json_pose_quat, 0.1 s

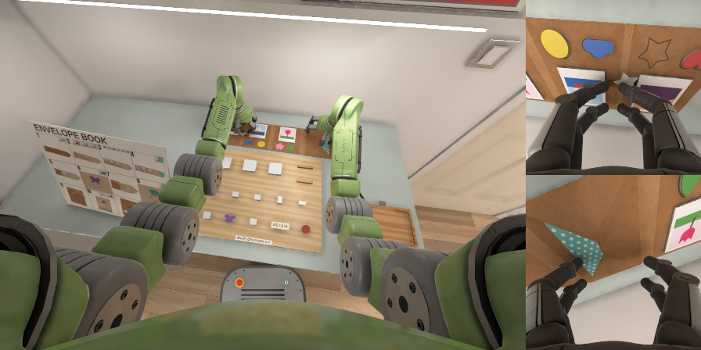R 678 -244 34, 45 2 -89, 40 89 22, 86, tips 19 -51 147, 18 51 146, -18 51 146, -18 -51 147. L 719 71 26, 26 -14 -95, 15 98 -10, 12, tips 18 14 146, 18 -14 147, -18 -14 147, -18 14 147. Base. Head 0 60. Camera 99 0 692, 50 0 -87, 0 -100 0
{"right": {"position": [0.678, -0.244, 0.034], "rotation": [0.222, 0.227, 0.946, 0.065], "gripper": 0.086, "thumb": [0.019, -0.051, 0.147], "index": [0.018, 0.051, 0.146], "middle": [-0.018, 0.051, 0.146], "ring": [-0.018, -0.051, 0.147]}, "left": {"position": [0.719, 0.071, 0.026], "rotation": [0.138, 0.068, 0.986, -0.060], "gripper": 0.012, "thumb": [0.018, 0.014, 0.146], "index": [0.018, -0.014, 0.147], "middle": [-0.018, -0.014, 0.147], "ring": [-0.018, 0.014, 0.147]}, "base": [0.000, 0.000, 0.000], "head": [-0.001, 1.050]}

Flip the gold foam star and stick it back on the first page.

{"right": {"position": [0.677, -0.244, 0.030], "rotation": [0.221, 0.227, 0.946, 0.068], "gripper": 0.087, "thumb": [0.019, -0.052, 0.147], "index": [0.018, 0.052, 0.146]}, "left": {"position": [0.720, 0.072, 0.026], "rotation": [0.138, 0.063, 0.988, -0.029], "gripper": 0.014, "thumb": [0.018, 0.016, 0.147]}, "head": [-0.001, 1.048]}
